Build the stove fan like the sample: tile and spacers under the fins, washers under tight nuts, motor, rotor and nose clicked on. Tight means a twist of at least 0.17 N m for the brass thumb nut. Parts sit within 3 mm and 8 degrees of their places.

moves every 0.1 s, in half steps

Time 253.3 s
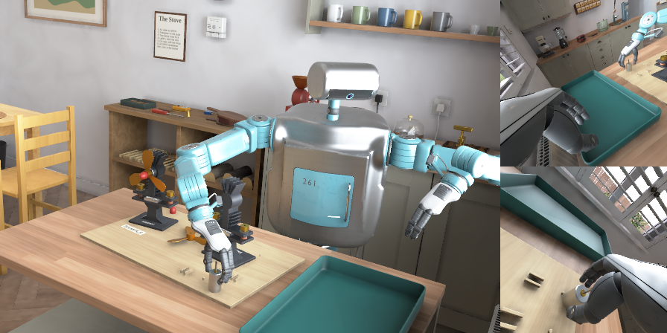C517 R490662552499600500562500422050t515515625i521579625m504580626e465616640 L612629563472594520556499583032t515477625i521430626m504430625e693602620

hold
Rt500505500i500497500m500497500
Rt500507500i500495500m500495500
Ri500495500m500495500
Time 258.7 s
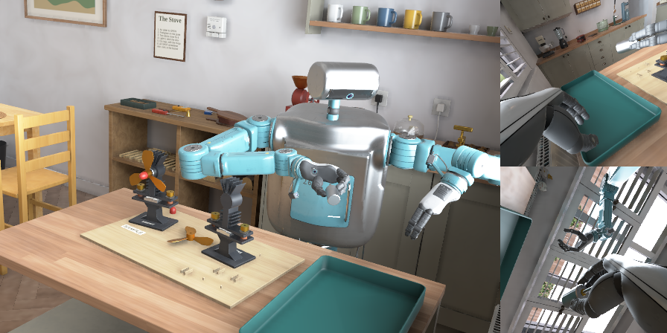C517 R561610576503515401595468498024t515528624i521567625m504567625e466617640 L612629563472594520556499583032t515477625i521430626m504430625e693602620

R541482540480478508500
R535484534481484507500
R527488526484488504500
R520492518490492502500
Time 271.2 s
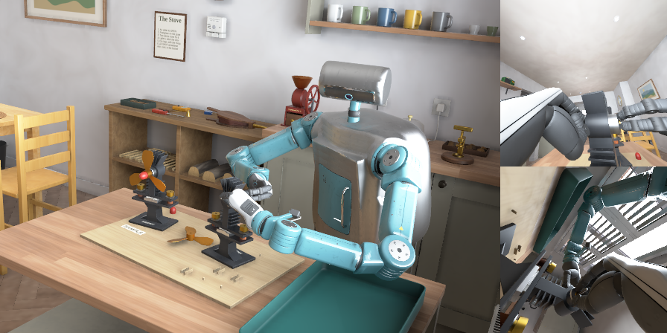C517 R504631608435500424574474438008t515534624i521557625m504557624e502641731 L494631594456538581566576500000t521456580i516444627m506457574e599646556

Ri500503501 Li501508498
Rm501503502 Li502509498
R480500488 L508496527i502513496
R487500494i500503501 L503494518i503516495
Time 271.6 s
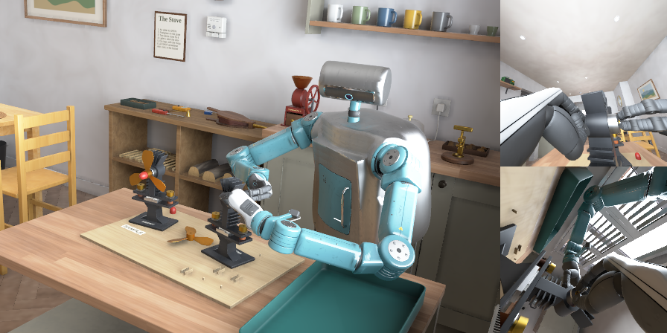C517 R504631608435500424573474437008t515535624i521558626m505558625e502641731 L494631594457538582566575500000t521456580i516444627m506457574e599646556

R490500497t500501500m500503502e492490497 L495494509i503517495
R494500500e494488500 L488496498i503516494
R497500503502502499500e496494501 L488500492i502514495
R502500506e500498504 L493500492
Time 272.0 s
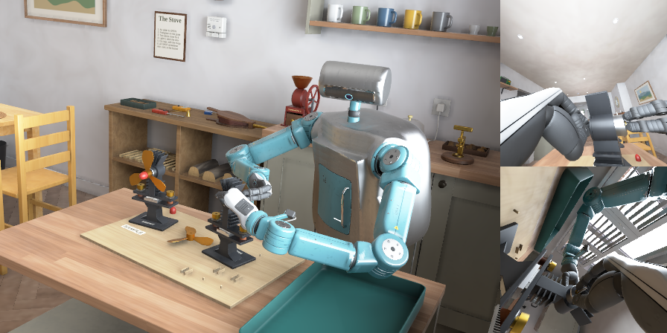C517 R504631609434500425573474436009t515536624i521560626m505560626e501639731 L491630593459537583565576498000t521457580i518457623m506457574e595646557

Rt500499501i500499500e499500503 L493502494i501505498
Rt500499500i500498499m500499499 L497500497i501502499
Rm500498499 Li499496501
Li499495502
Li499495502
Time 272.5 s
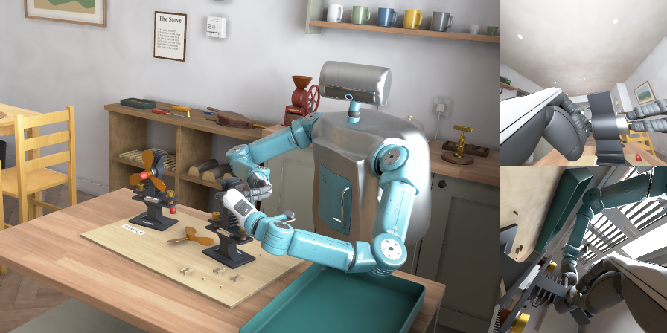C517 R504631609434501425573474436009t515535624i521559625m505559626e501639731 L491630592459537583565576498000t521457581i518455623m506457574e594646557

Li500498501
Li500499500
hold
hold
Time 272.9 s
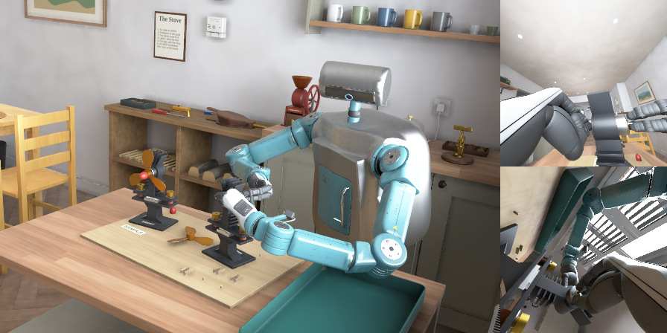C517 R504631609434501425573474436009t515535624i521559625m505559626e501639731 L491630592459537583565576498000t521456580i518453624m506457574e594646557

Rt500498500i500501500m500502500
Ri500502500 Li500501500
R507500508
R520500522 Li499500500
R529500530501502497500t500495500i500505500m500505500 Li500499500
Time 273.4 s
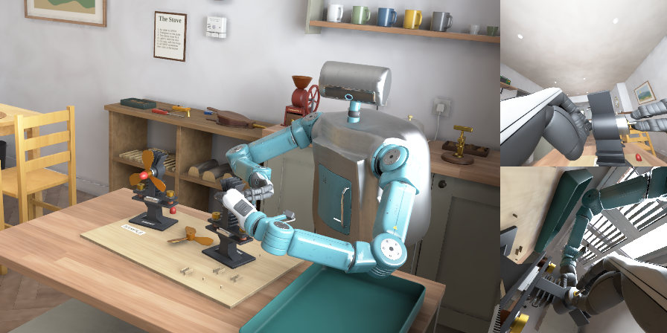C517 R506631611434501425573474436012t515533624i521561625m504561626e501639733 L491630592459537583565576498000t521456580i517453624m506457574e594646557

R528500532503504492500t500489500i500511500m500511500
R516500530508506482500t500485500i500514500m500515500
R496502534514512471500 Li500498501
R476506537521516460500
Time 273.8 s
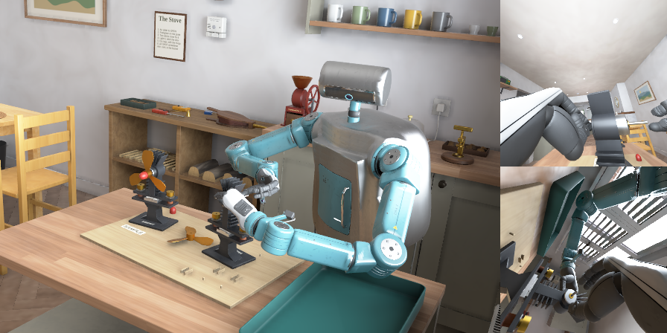C517 R509632618431513428566470431040t515520624i521574625m504575626e500636737 L491630592459537583565576498000t521456580i518454624m506457574e594646557

R453514540525518454500e476432527
R434516539529518452500e478420530 Li499499500
R420518536530520452500e481416529
R419516534531520453500e485412523
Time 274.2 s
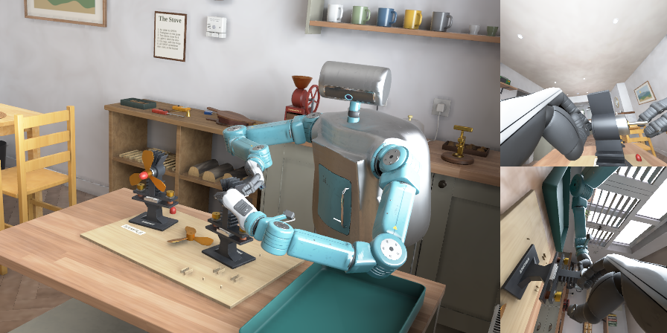C517 R496636627433549444545466417044t515517624i521576625m504577626e495621743 L491630592459537583565576498000t521456580i518454624m506457574e594646557

R423512533533520457500
R436506523532518462500
R455504505531516464500 Li500498501
R458512486531514460500
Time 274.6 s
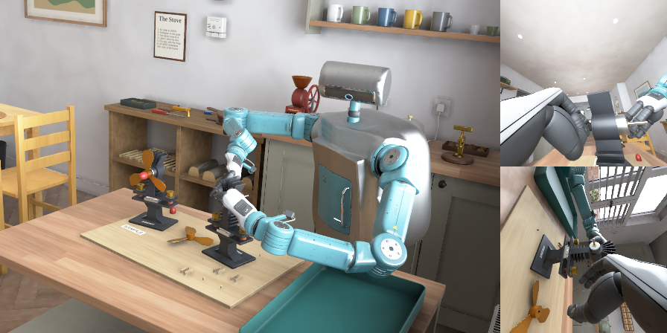C517 R483639632445576467525477406044t515517624i521576625m504577626e493603742 L491630592459537583565576498000t521456580i518454624m506457574e594646557

R447526476529510452500
R438536473525508449500
R439544475523508448500
R449546479520506453500
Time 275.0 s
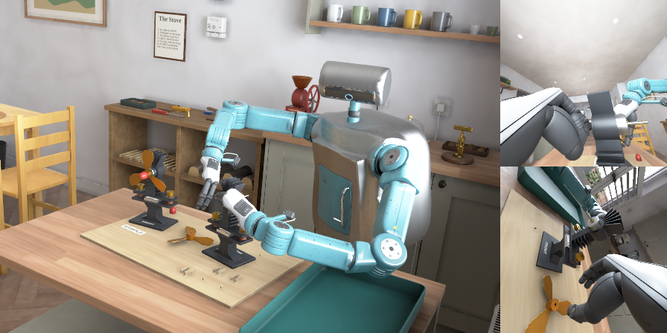C517 R472647628473595487512490401044t515517624i521576625m504577626e492598728 L491630592459537583565576498000t521456580i518453624m506457574e594646557

R464548484516504459500
R477544490514502469500
R486536492513502478500
R492524497508502486500
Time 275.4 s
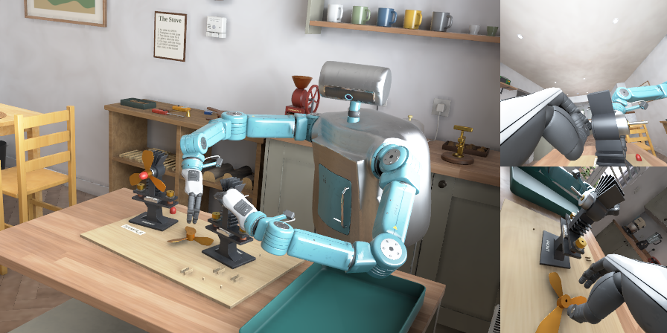C517 R468656626497600498509498400044t515517624i521576625m504577626e492605715 L491630592459537583565576498000t521456580i518453624m506457574e594646557

hold
hold
hold
hold
hold
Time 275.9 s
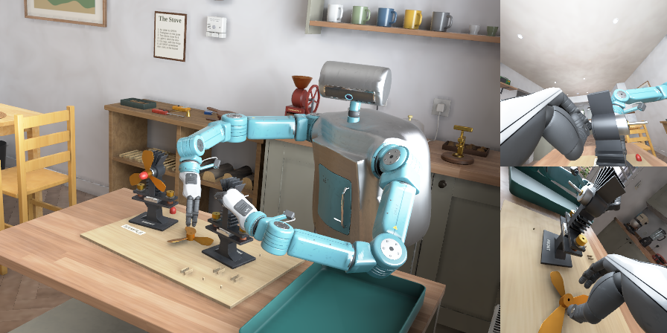C517 R467657625500600499509499400044t515517624i521576625m504577626e493606714 L491630592459537583565576498000t521456580i518453624m506457574e594646557

R497520499502500499500
R497540497
R499548498
R500542500
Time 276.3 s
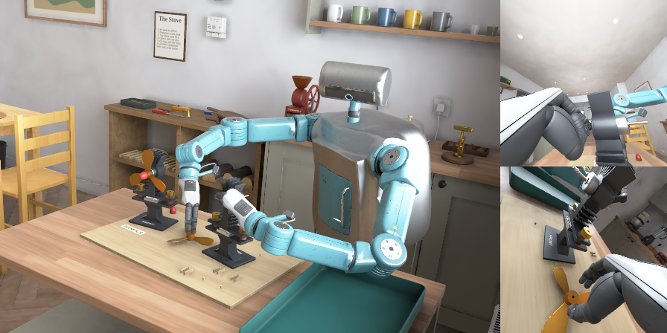C517 R467664625500600500509500400044t515517624i521576625m504577626e493609713 L491631592459537583565576498000t521456580i518453624m506457574e594646557

R500534500
R499524498e502506495
R500512500
hold
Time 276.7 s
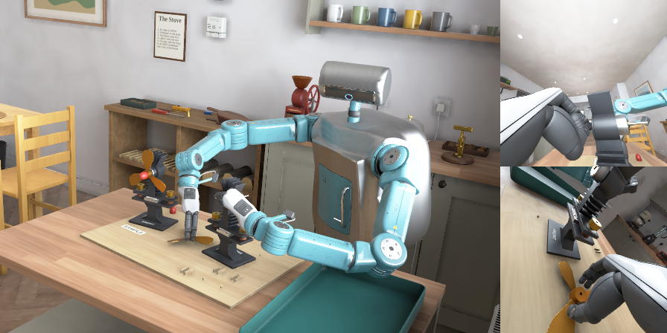C517 R467669625500600500509500400044t515517624i521576625m504577626e494611712 L491630592459537583565576498000t521456580i518453624m506457574e594645557

hold
Rt500503500i500497500m500497500
Rt500505500i500495500m500495500
Ri500495500m500495500
Rt500505500i500495500m500495500
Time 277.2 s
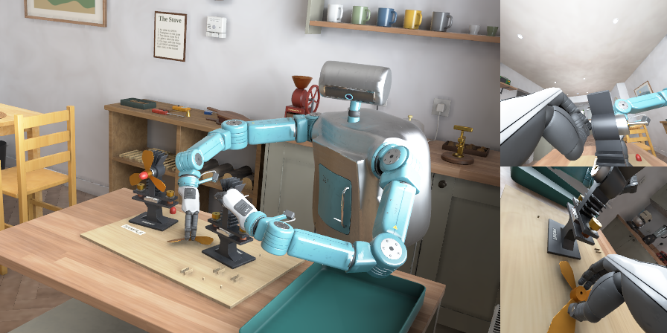C517 R467669625500600500509500400037t515520624i521571625m504572626e494611712 L491630592459537583565576498000t521456580i518453624m506457574e594645558

Rt500504500i500495500m500495500
Rt500504500i500495500m500495500
Rt500505500i500495500m500494500
Rt500505500i500495500m500494500
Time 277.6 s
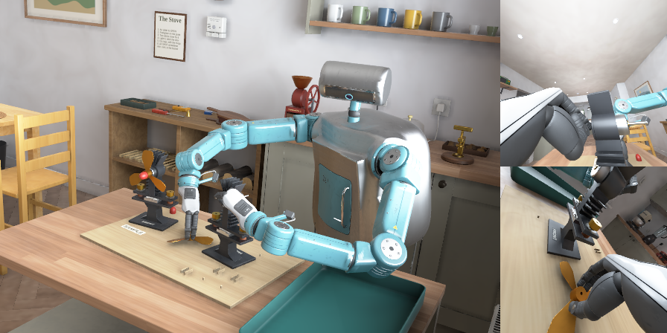C517 R467669625500600500509500400028t515523624i521565625m505567626e494611712 L491630592459537583565576498000t521456580i518453624m506457574e594645558

R500502500t500505500i500495500m500494499
Rt500505500i500494500m500494499
Rt500505500i500499500m500499500
Rt500506500
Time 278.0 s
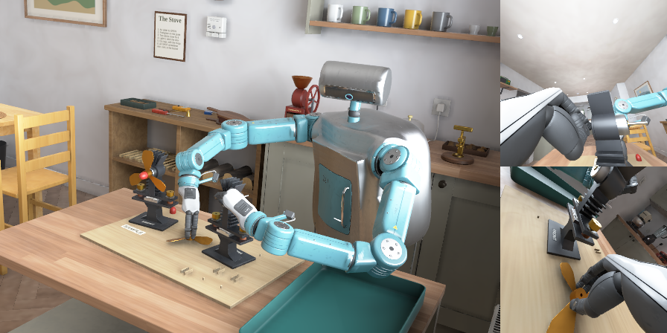C517 R467669625500600500509500400020t515528625i521562626m505563626e494611712 L491630592459537583565576498000t521456580i518453624m506457574e594645558

Rt500507498i500494498m500497498
Rt501513496i499488496m500493497
Rt501518494i499485495m500491497
R500498500
R500492500t501518494
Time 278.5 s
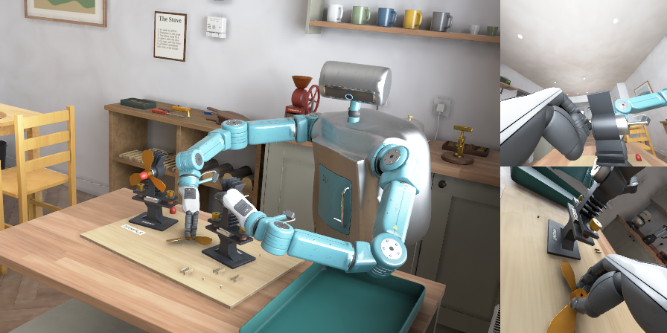C517 R467669625500600500509500400016t515529624i521559625m504562625e494611712 L491630592459537583565576498000t521456580i518453624m506457574e594645558

R500484500
R500480500
R500478500
R499478498
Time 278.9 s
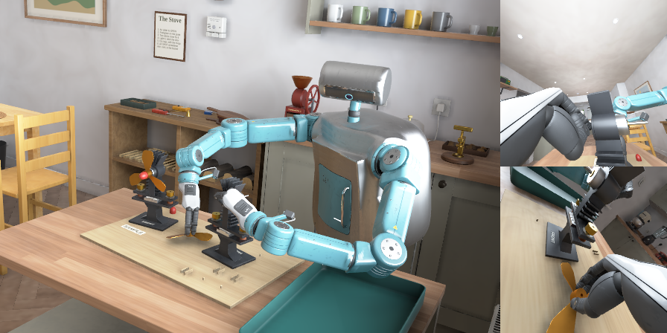C517 R467665625500600500509500400016t515529624i521559625m504562626e493609713 L491630592459537583565576498000t521456580i518453624m506457574e594645558

R499480498
R500482500
R500488500
R500492500
